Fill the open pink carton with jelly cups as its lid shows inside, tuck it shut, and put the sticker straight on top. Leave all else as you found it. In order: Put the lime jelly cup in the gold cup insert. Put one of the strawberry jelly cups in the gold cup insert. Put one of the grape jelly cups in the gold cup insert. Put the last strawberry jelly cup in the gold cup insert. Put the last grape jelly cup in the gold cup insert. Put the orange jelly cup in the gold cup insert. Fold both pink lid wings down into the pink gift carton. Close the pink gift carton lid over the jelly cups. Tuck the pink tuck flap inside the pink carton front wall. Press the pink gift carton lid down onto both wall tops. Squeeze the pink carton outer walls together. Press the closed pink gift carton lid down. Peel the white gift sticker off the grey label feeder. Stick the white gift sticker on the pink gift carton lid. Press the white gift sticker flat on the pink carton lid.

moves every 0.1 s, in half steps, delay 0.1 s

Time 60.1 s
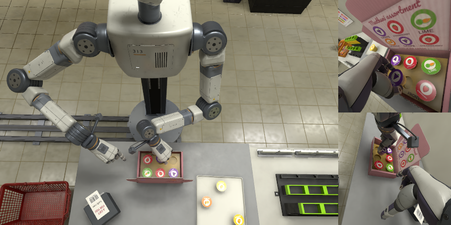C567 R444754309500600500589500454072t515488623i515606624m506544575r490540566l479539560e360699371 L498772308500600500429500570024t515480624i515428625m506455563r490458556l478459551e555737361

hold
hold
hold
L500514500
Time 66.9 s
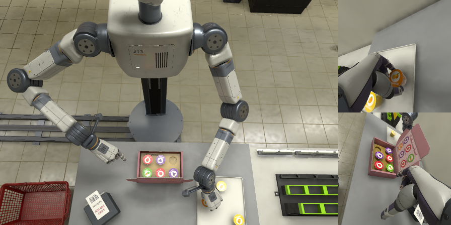C567 R444753309500600500589500454072t515488623i515606624m506544575r490540566l479539560e360699371 L555785257500600501449500586027t515483625i515426626m506456574r490460566l478461559e580722352

Lt501491499i501509498m500500497r500500497l501500498
Lt501488499i501512498
Lm500500497r500500497l501500497
L500486500t500488498i501512497m500500497r500500497
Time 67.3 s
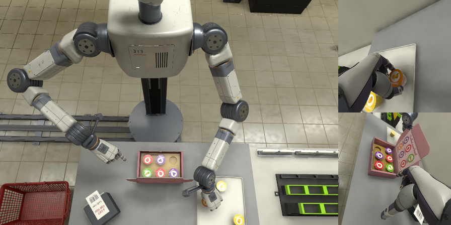C567 R444753309500600500589500454072t515488623i515606624m506544575r490540566l479539560e360699371 L555785257500600501449500586024t515481624i515428625m506456572r490460563l479461557e580723352

L500464500m500500497l500500498
L497438509m500500497r500500497l500500498e525484502
L489416528500498500500e534484507
L477406549499496502500i502512498m500500497r500499497l500499498e535488516
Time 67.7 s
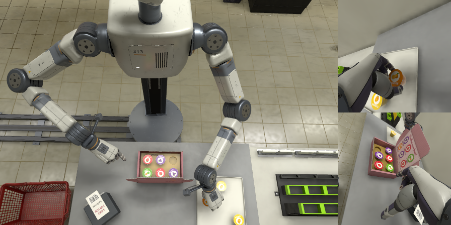C567 R444753309500600500589500454072t515488623i515606624m506544575r490540566l479539560e360699371 L554776259500600500449500586024t515481624i515428625m506456568r490460560l479460555e583721352

L469408568500494500500e529496520
L466412577500492500500m500500497r500499498l500499498e523498518
L462416580502492501500e515500513
L462416582502492501500m500499498r500499498l500499498e508498509
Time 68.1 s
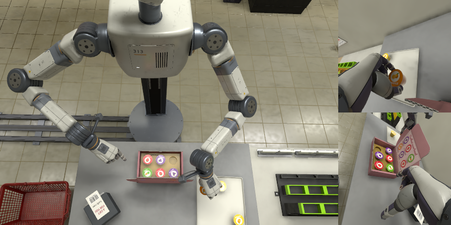C567 R444754309500600500589500454072t515488623i515606624m506544575r490540566l479539560e360699371 L548758272500600499446501584024t515481624i515428625m506456565r490459558l478459553e589720356

L461414584502494501500e501500503
L463428585503490499500e492506499
L464458583503484499500r499499499e480516502
L454504575502482501500e468528508
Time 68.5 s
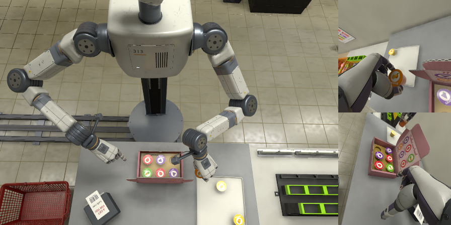C567 R444753309500600500589500454072t515488623i515606624m506544575r490540566l479539560e360699371 L541742288500600500441500580024t515481624i515428625m506455563r490458556l478458551e590720357

L439552562502486501500e456540517
L429582548502490501500e447544520
L425590540503490499500e442544523
L426594538500490500500e440542522
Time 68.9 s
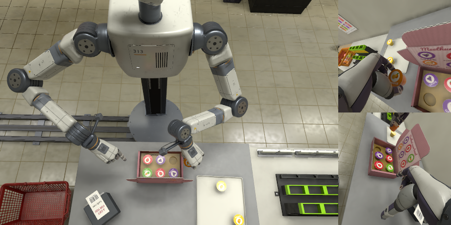C567 R444753309500600500589500454072t515488623i515606624m506544575r490540566l479539560e360699371 L529753300500600500433500574024t515481624i515428625m506455563r490458556l478458551e582727360

L424598538500492500500e439540526
L439586532500494500500e450532523
L466558518500496500500e471518518
L489530507e490506509
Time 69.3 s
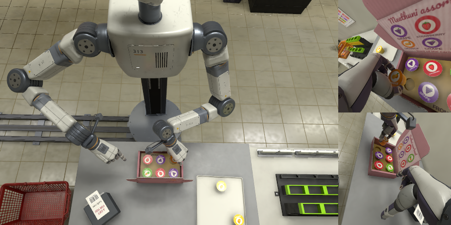C567 R444753309500600500589500454072t515488623i515606624m506544575r490540566l479539560e360699371 L515771307500600500429500571024t515481624i515428625m506455563r490458556l478458551e570734365

hold
L500502500
hold
hold
L500514500
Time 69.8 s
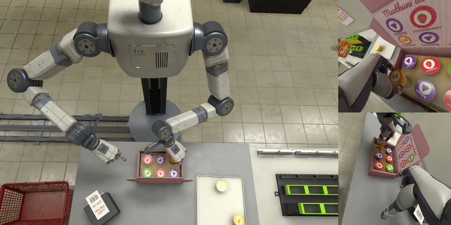C567 R444753309500600500589500454072t515488623i515606624m506544575r490540566l479539560e360699371 L515773307500600500429500570024t515481624i515428625m506455563r490458556l478458551e569735366

L502528501
L501536503
L499534502
L499532502
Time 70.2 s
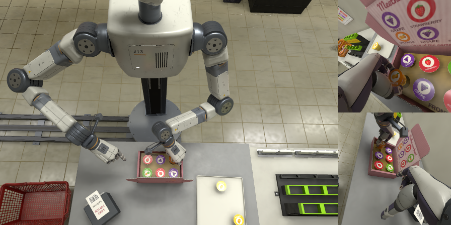C567 R444753309500600500589500454072t515488623i515606624m506544575r490540566l479539560e360699371 L515778307500600500429500570024t515481624i515428625m506455563r490458556l478458551e569736367

L500528500
L500522500
L500516500
hold
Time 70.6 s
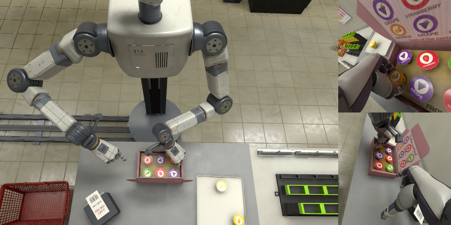C567 R444753309500600500589500454072t515488623i515606624m506544575r490540566l479539560e360699371 L515783307500600500429500570024t515481624i515428625m506455563r490458556l478458551e568737369

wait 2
Lt501492499i501509498
Lt500497500i500503500
Lt500501500i500499500
Lt500503500i500497500
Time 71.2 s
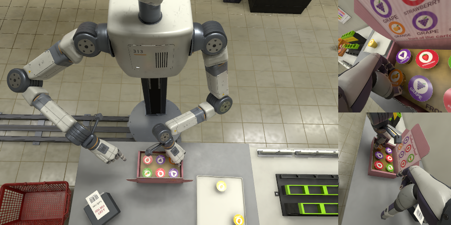C567 R444753309500600500589500454072t515488623i515606624m506544575r490540566l479539560e360699371 L515784307500600500429500570025t515481624i515428625m506455563r490458556l478458551e568737369

Lt500505500i500496500
Lt500507500i500492500m500501505r500500503l500502504
Lt500505500m500502507r500501503l500501503
Lt500501500i500496500m500501507r500502507l501502506
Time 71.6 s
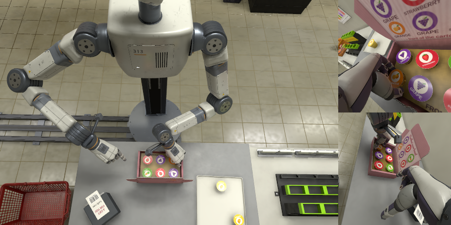C567 R444753309500600500589500454072t515488623i515606624m506544575r490540566l479539560e360699371 L515784307500600500429500570034t515488624i515420626m506456566r490458557l478460553e568737369

L500498500m500500506r500500504
L498480499r500500503l500500503
L497456497500502500500m500500503r500500502l500500502e505492485
L489422490496514499500r500500502e510484470
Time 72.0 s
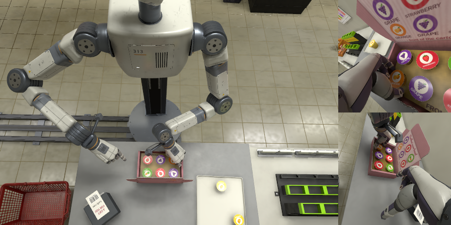C567 R444753309500600500589500454072t515488623i515606624m506544575r490540566l479539560e360699371 L515782307500600500429500570035t515488624i515418626m506457573r490459563l478461558e568737369

L482396484492528497500r500500502e516478459
L475386479491536497500r500500502l501500501e514472452
L471386480491538497500e509470448
L465388484491540497500r500501501e503468448
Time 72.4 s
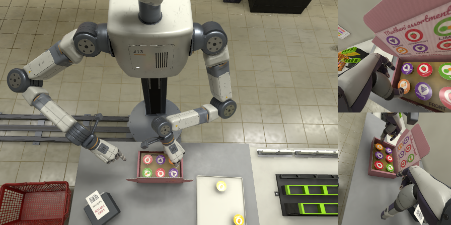C567 R444753309500600500589500454072t515488623i515606624m506544575r490540566l479539560e360699371 L511762304501600495444505582035t515487624i515418626m506457574r490459565l479461559e571733362

L461388489491540497500e495468446
L458390492491540495500e489466444
L456396492491540495500e485464444
L460410474491540497500e491460446
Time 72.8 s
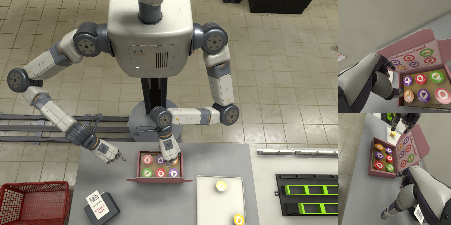C567 R444753309500600500589500454072t515488623i515606624m506544575r490540566l479539560e360699371 L503739302502599488469512594035t515487624i515418626m506457574r490460566l479461559e570726351

L467428449491540497500
L474452420491540497500
L481468401491540497500
L489482414492532499500
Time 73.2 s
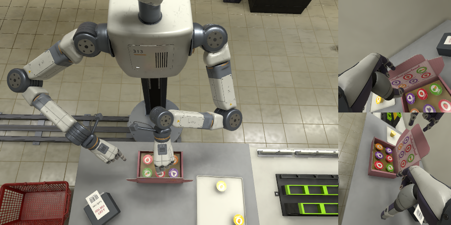C567 R444753309500600500589500454072t515488623i515606624m506544575r490540566l479539560e360699371 L497726290500598481497519598035t515487624i515418626m506457574r490460566l479461559e570718341

L494490443496520501500
L496496473497510501500
L499500491
hold
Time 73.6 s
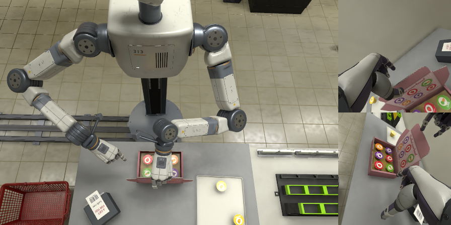C567 R444753309500600500589500454072t515488623i515606624m506544575r490540566l479539560e360699371 L495724279498598479510521597035t515487624i515418626m506457574r490460566l479461559e572713338

hold
hold
L501514498t500497500i500503500e506500502
L499528497t501486498i501514498m500500498r500500498l500500499e506504508
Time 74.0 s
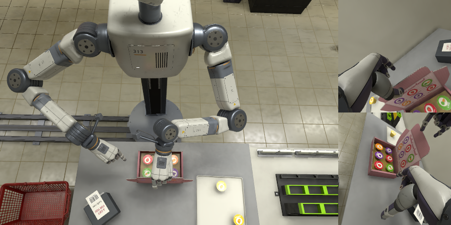C567 R444753309500600500589500454072t515488623i515606624m506544575r490540566l479539560e360699371 L495724279498598478510522597035t515487624i515418626m506457574r490460566l479461559e573714338

L499544496t500496500i500504500m500499500r501500500l501500500e506512515
L500554494t501484498i501515498m500500498r500500499l500500499e504516518
L501554490t500504501i500496501m500500501r500500501l500500501
L501546492494500500500
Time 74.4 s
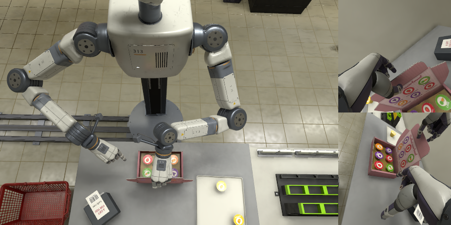C567 R444753309500600500589500454072t515488623i515606624m506544575r490540566l479539560e360699371 L495733278498598478510522597016t515475623i516431625m506457573r490460565l479461559e574715340

L501528504470500502500i499492501
L502508520444500504500
L503498535430500506500e534538568
L503498541426500507500e531538572
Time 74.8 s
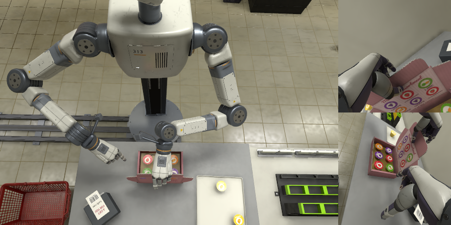C567 R444754309500600500589500454072t515488623i515606624m506544575r490540566l479539560e360699371 L495737279496589455509545589028t515484625i515423626m506457574r490460566l479461560e577721347

L504504539426500507500e523536569
L503508535428502507500t499498500e513532561
L501510528435502506500t499496500e504524546
L502514518443502506500e495516526
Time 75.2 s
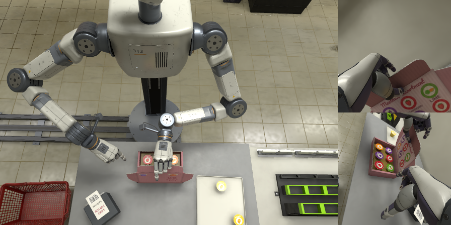C567 R444753309500600500589500454072t515488623i515606624m506544575r490540566l479539560e360699371 L495736285493557418507582557032t515487625i515423626m506457574r490459567l479461560e581727360

L503514505454500506500t500494500r500502499
L503514497465500505500t500493499
L503510492479500506500t501494499
Lt501494499r500503499
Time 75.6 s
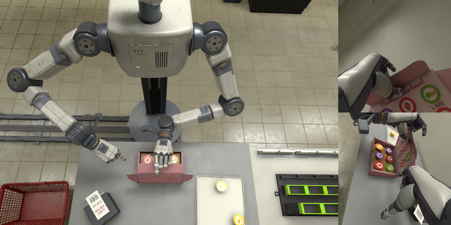C567 R444753309500600500589500454072t515488623i515606624m506544575r490540566l479539560e360699371 L495736286492532406505595532029t514484624i515423626m506457574r490459566l479461560e580730364

hold
hold
L501520496502500501500t501502500i500494500
L501534498t501517501i500483500
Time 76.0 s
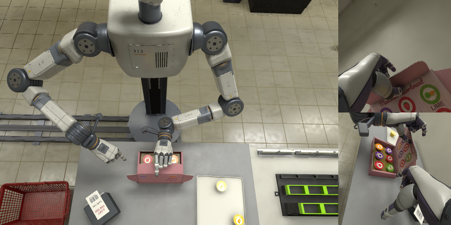C567 R444753309500600500589500454072t515488623i515606624m506544575r490540566l479539560e360699371 L495736286491530405504595530028t514483624i515423626m506457574r490460565l478461560e579730363

L500544500504500501500t501519500i500484500r500501501
L501542498506500502500t500514500
L501542492508500503500
L500542487508500503500
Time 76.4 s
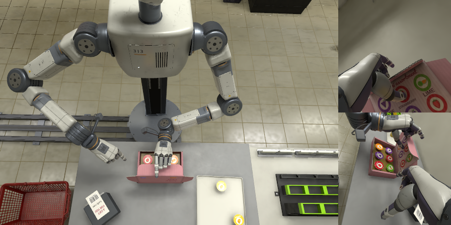C567 R444753309500600500589500454072t515488623i515606624m506544575r490540566l479539560e360699371 L495744287491534406505594533053t515500625i515406626m506457574r490461565l478461560e578731365

L501544485506500502500
L500542487506500500500
L501538490506500500500r500499500
L502528494506498500500
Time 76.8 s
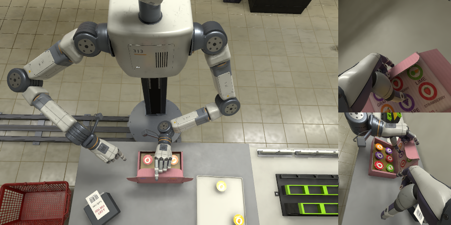C567 R444753309500600500589500454072t515488623i515606624m506544575r490540566l479539560e360699371 L495751285491538408505593537055t515501625i515406626m506456574r490461566l479461560e576732365

L501504503e503498497
L502480518r500499500
L503460541504500501500i501505501
L503452560506500500500m499501501
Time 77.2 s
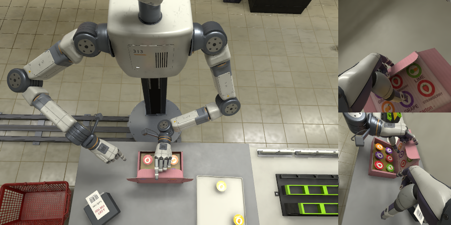C567 R444754309500600500589500454072t515488623i515606624m506544575r490540566l479539560e360699371 L495751287491540409504592540055t515501625i515405625m506456574r490460566l479461560e577732365

L501464547506500500500
Li500499500
Lm500499500
hold
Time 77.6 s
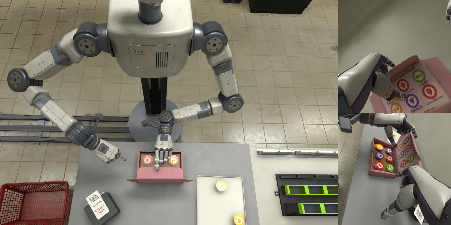C567 R444753309500600500589500454072t515488623i515606624m506544575r490540566l479539560e360699371 L496745295491543410505590543054t515501625i516406626m505457575r490460566l479461560e581732369

L500500500
R501500498501502498500t500505501i500495501 L504496501t500495500i500505500
R503502491502510494500t500512501i500489501 L522482499509502505500t500489500i500511500
R505504479506522487500t500513501i500486501 L544466494518504510500t500489500i500511500
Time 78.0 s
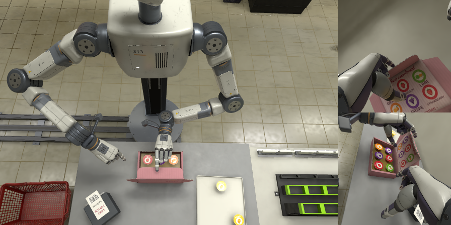C567 R444753309501600500588499453067t515491624i515602625m506544575r490540566l479539560e360699371 L496745295491543410504590543051t515498625i515408626m506456575r490460566l479461560e581732369

R510506463511536479500t500513500i500487500 L576444488530506517500t500490500i500510500e590442503
R514508452516548472500t500512500i500487500 L600432485539510522500t500501500i499500500e614414505
R516510446517554470500t500513500i500487500 L612444481544512525500t500492499i500509499m501500498r500500499l500500499e623392512
R516510446517556470500t500505500i500496500 L615470479550512527500t500498500i500505500m501500500r500500501l501500500e618380521
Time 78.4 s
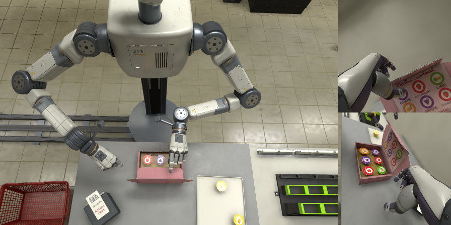C567 R447755301517598507572492431041t515508624i516584625m506544575r490540566l479539560e362703371 L512734292480560423497578562037t515489625i515418626m506456575r490460566l479461560e597722370

R513510448515554469500t501515499i501486499m500500497r500500498l500500498 L616500474554512529500t500497500r500500501e604374529
R513510448515554467500t500503500i500497500m500500499r501500500l500499500 L612528468556514529500t500495499i500506499r500499500e584380532
R513510448515554467500t499503500i499499500r500500501 L593554462557512532500t501483498i502516497m500500497r500500497l500500498
R515512450517554470500t499498500m500500501r500500501 L568572455559512532500t500498500i500498500m499500500r500500499l499500500
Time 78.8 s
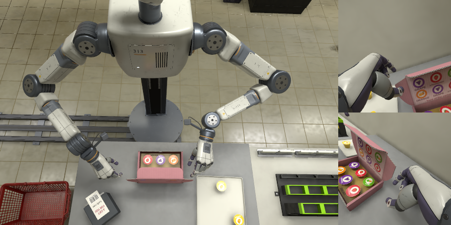C567 R451756290542591506538489408026t516518624i516574625m506544573r490540565l478539559e367711373 L533737288460578452491549587026t515483624i515427625m507456574r490459566l479461560e618697376

R514512452516552472500 L539586452555512531500r500500501
R513512454516550472500 L522590448551512530500t499508501l500500501
R510510463512542477500 L510576457542510525500r500500501
R506508475508530484500 L509552467530506517500
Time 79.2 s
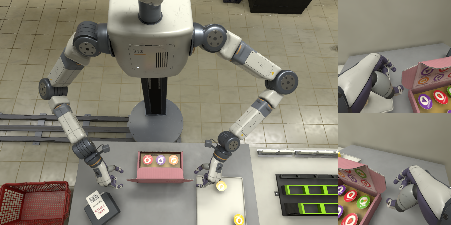C567 R454758281560580498503496400028t515517624i515577625m506544574r490540566l478538560e377722375 L540754280440579486492512599028t515482624i515423625m506456574r490460566l478461560e619689369

R504502487503516491500 L508528484516504508500
L504510495508502503500
R500500500500502500500
R500500500
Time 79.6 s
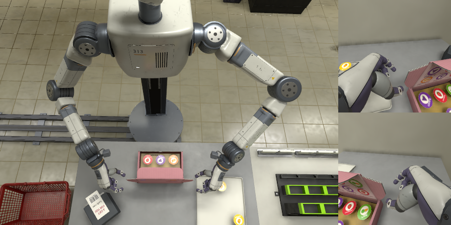C567 R455759278564576494492499400028t515517624i515577625m506544574r490540566l478538560e382727376 L541759277435576495495501600029t515483625i515423625m506456574r490460566l478461560e617682359

hold
R507500498 L494502500
R523500495 L478500497500498500500
R541500491502498501500 L460500495
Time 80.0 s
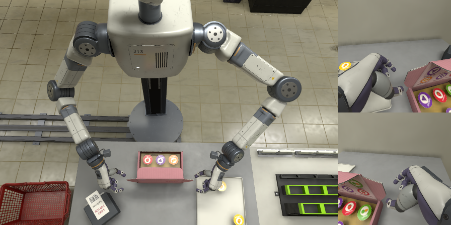C567 R456759278564576494492499400028t515517624i515577625m506544574r490540566l478538560e383727376 L540759277436576495494501600029t515483625i515423625m506456574r490460566l478461560e617682358

R554500489502494501500 L447500495500504500500
R560498491500492500500 L441502495500508500500
R554500495 L445500494e478510471
R545500498500504500500 L454500497500496500500e483524488
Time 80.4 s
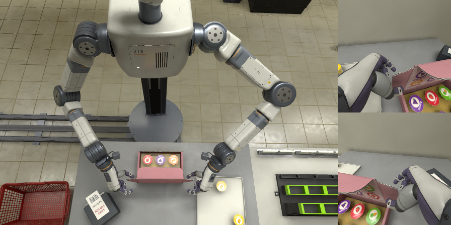C567 R467759276564577496495499400028t515517624i515577625m506544574r490540566l478538560e389730371 L530759276436576497497501600029t515483625i515423625m506456574r490460566l478461560e613687355

R525500502500522500500 L473498504500478500500
R506500506500540500500 L493500508502460501500
R495500509500552500500 L508500509500446500500
R490498509500558500500 L512500508500440500500
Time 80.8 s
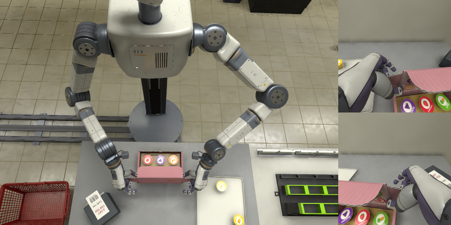C567 R471759276563577485478499403028t515517624i515577625m506544574r490540566l478538560e399737374 L526759276437577486479500598029t515483625i515423625m506456574r490460566l478461560e611696357

R488500511500562500500e595536557 L514500509500440500500m501500500
R490502511500562500500e580524544 L511500510500438500500e468554514
R491502514500562500500t501502500e563514525 L506500513498438499500t501497500m501501500e460554506
R497500516500560500500t501504500m500499501e554508510 L502500513498440499500e450554498
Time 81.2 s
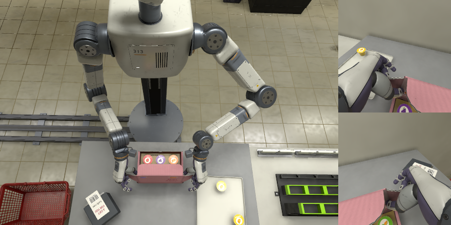C567 R468759277552576462441500420032t514513624i515577625m506544574r490540566l478538560e416744385 L529759277448576462441500581033t514487625i515423625m506455575r490460566l478461560e606708364

R501500515497558501500e546506496 L497500514498444499500t501494499m500502499e445554494
R506498513497552501500t502505500e537502483 L493500515500450500500t501493499e441548488
R513500511500542500500t502505500e532500475 L485500512500458500500
R518500508500532500500e527498471 L480500508501470498500t502494500
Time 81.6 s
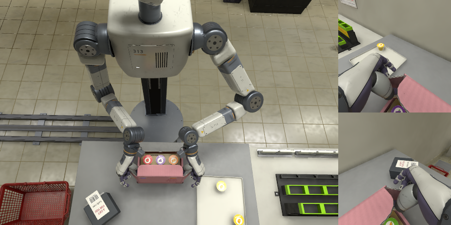C567 R467759279534576445415500447030t514516624i515577625m506544575r490540566l478538560e425745386 L529759279465576445416500554030t514484624i515423625m506456574r490460566l478461560e596718363

R524500504t502503500m501498500e518498472 L473500504501482498500
R527500501e508496475 L472500501
R526502498t500499500e504496476 L471502499t501500500
R523502499t499498500e501496477 L473502499t500503500
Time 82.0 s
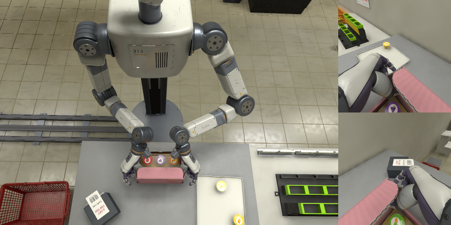C567 R471758280528576441410500456026t516520624i515577625m507543574r490540566l478538560e428745381 L526758280472576441410500543025t516479624i515423625m506456573r490460566l478461560e588723361

R517502499t499497500m500499501e496496480 L481502500t499504500m500501501
R504502499e481496481 L492502499500504500500
R488502498499490502500e455492485 L509502499498512499500m499501502
R475502498496480501500m499500501e430490495 L522502497496524499500
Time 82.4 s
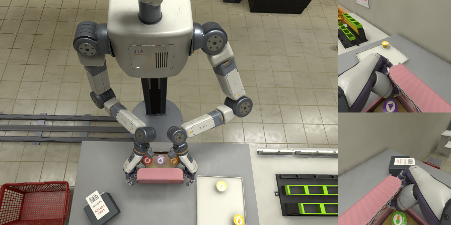C567 R473759280529576441410500456028t515517624i515577625m507543574r490540566l478538560e427744377 L524758280471576441411500545028t515483624i515423625m506457574r490460566l478461560e586724360

R470498496491464501500e407486507 L529500495492536497500
R470496501489454502500e391478512 L528496499488546498500
R472488508489446502500 L527490507488554498500
R474484514487444502500 L527484515488558498500m500499499
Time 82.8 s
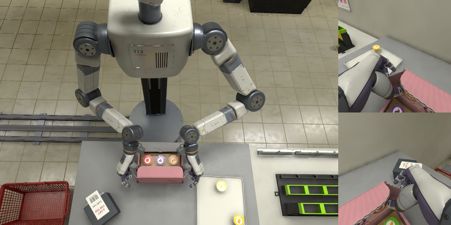C567 R468758280542573446425495435028t515517624i515577625m506543575r490540566l478538560e410741378 L528758279457573446425505566028t515483624i515423625m505457575r490460566l478461560e598717364

R476480521487442502500m500501499 L524480523486558497500
R475476525487440502500e373424502 L525476525485560499500
R471472522485440501500e374408491 L530474523485560499500m501500500
R468472513485438501500 L534472511485562499500
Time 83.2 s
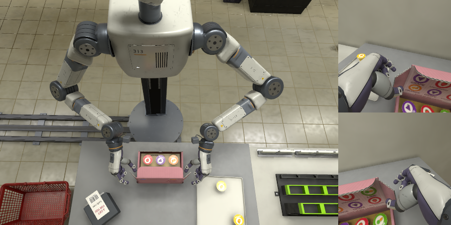C567 R464753285560569460457487411029t515517624i515577625m506544574r490540566l478538560e385730379 L533754284439569461457513590028t515483624i515423625m506457574r490460566l478461560e613704373

R465476499487436502500 L535474495485564499500
R466476482487438502500 L534476482485562499500
R475480473489448501500 L523480474488552498500
R487486468489458501500 L511486472490542499500
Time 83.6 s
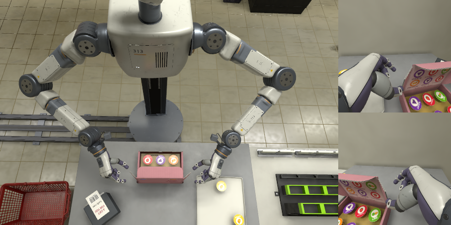C567 R458748285572567482497477403029t515517624i515577625m506544574r490540566l478538560e365709373 L539749284428567482497523597028t515483624i515423625m506457574r490460566l478461560e620692376

R494488466491464501500 L504488470492538499500
R502490463492464499500 L497492465492536499500e479508455
R510494453491464501500e521430406 L487494456492536499500
R517500451491464501500 L481500451492536499500
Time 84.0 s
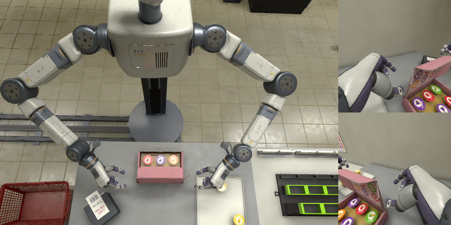C567 R458746279575567497522471407029t515517624i515577625m506544574r490540566l478538560e362692357 L539746278426567498523529593028t515483624i515423625m506457574r490460566l478461560e619690368

R512502464495474503500 L485500463494526500500
R505500485 L492500485
hold
hold
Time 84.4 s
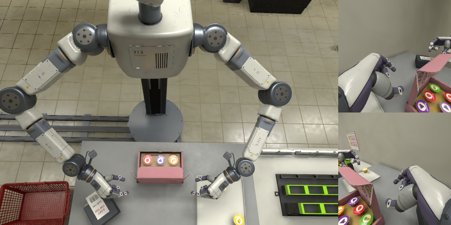C567 R460747273574567506535469412029t515517624i515577625m506544574r490540566l478538560e367685345 L537747272426567507537532587028t515483624i515423625m506457574r490460566l478461560e613693359

hold
hold
hold
R501502496 L499502497
